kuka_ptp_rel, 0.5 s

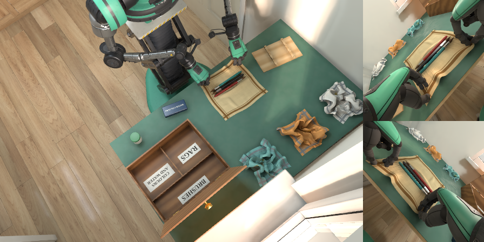R joints 0 15 -47 114 -13 -71 37, 340 13 818, 1 0 -100, 97 26 1, 0, tips 16 42 123, 24 55 125, 6 53 124, -10 43 56, -22 42 51. L joints -19 41 -15 124 18 -55 21, 348 210 816, -2 1 -100, -97 26 2, 17, tips 15 -31 125, 23 -63 126, 6 -63 126, -10 -41 66, -21 -39 60. Torso joints 344. Base. Camera 946 -360 2203, -34 11 -93, 59 80 -12

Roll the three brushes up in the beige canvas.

R: PTP_REL {A1 -1.71, A2 0.65, A3 -0.70, A4 1.56, A5 -1.45, A6 -0.14, A7 0.75}
L: PTP_REL {A1 -3.10, A2 0.52, A3 0.97, A4 1.90, A5 -1.15, A6 0.71, A7 0.82}
L: GRIP(15.8)
L: SET_index({index_x 1.1, index_y 0.5, index_z -0.7})
L: SET_middle({middle_x 0.0, middle_y -1.6, middle_z 0.3})
